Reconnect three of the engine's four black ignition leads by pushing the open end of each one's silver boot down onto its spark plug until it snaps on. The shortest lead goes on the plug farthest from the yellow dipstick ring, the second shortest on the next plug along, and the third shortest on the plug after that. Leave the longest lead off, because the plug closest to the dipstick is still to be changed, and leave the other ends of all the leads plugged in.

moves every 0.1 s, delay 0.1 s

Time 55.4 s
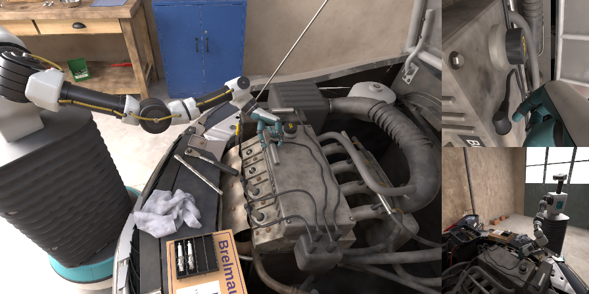C545 R548658409510571430599487501023t515520624i515573625m507543574r490540566l479539559e448615401

hold
hold
hold
Rt499504500i500495500
hold
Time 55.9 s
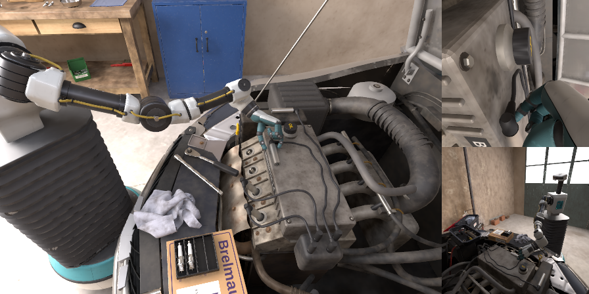C545 R548659409510571430599486501022t515521624i515572625m507543574r490540566l479539559e448615401

Rt500504500i500495500
Rt500504500i500495500
Ri500495500
Rt500503500i500495500
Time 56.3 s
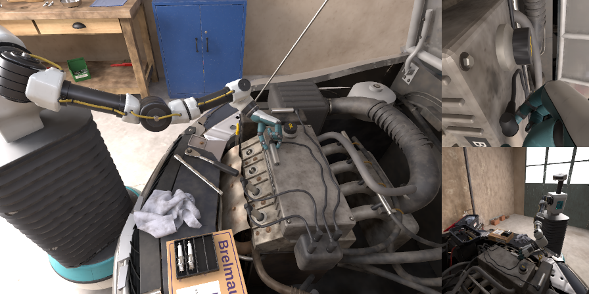C545 R548659409510571430599486501014t515526624i515566625m507543574r490540566l479539559e448615401

Rt500504500i501495500
Ri501494500
Rt500504500i501494500
Rt501504499i501494498
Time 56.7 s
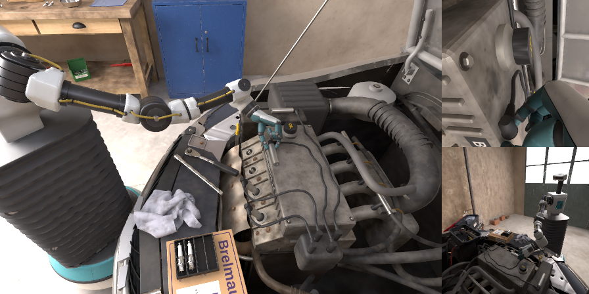C545 R548659409510571430599486501009t515528624i516562626m507543574r490540566l479539559e448615401

Rt502516495i503484494m500500498r500501498l500500498
Rt503526490i505475488m500500497r500500497
Rt503529488i505473487m500500497r500500497l501500497
Rt503529488i506472487m500500497r500500497
Rt503529489m500500497r500500497l501501498
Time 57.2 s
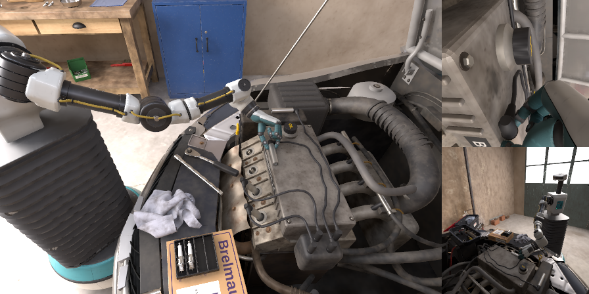C545 R548659409510571430599486501006t515530624i516560625m507544570r490540562l479539556e448615401

Rm500500497r500500497l500500498
Rm500500497r500500497l500500498
hold
R498496500m500500497r500501497l500501498
R497486500500500499500
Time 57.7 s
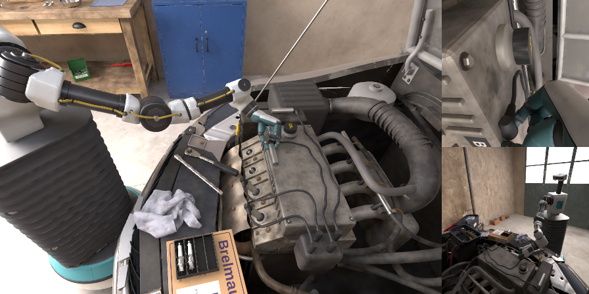C545 R548659409510571430599487501007t515530624i516560625m507544566r491540559l479540553e448615401

R495475500501501498500m500500497l500501498
R491471500505503494500m500501498r499501499
R487475500509506490500
R485481500511507486500
